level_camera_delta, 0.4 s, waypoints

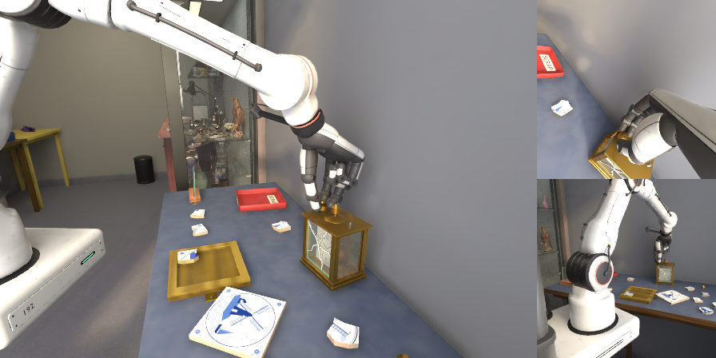R 122 241 598, -1 100 -1, 79 1 62, 14, tips 21 48 177, 34 83 178, 9 84 177, -14 58 81, -31 59 74. Base. Camera 398, 0 30 96, 100 1 0

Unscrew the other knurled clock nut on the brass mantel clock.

R501499499501443500486t500510497i499495498m500497499r500502498l500501499
